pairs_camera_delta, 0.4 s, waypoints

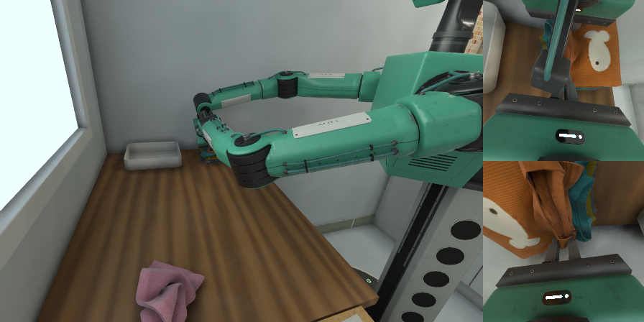R -158 -115 1122, 1 58 81, -96 23 -16, 17. L -127 -58 1012, -7 31 95, 98 -16 13, 5. Base. Camera 1227, 8 -91 -41

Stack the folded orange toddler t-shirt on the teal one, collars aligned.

R: position x=-5 y=+2 z=+0 rotation rx=-0.3 ry=-1.1 rz=+0.6 grip=+18 | L: position x=-6 y=+1 z=+1 rotation rx=-0.1 ry=-0.1 rz=-0.1 grip=+13 | base forward=+0 left=+0 turn_left=+0.0
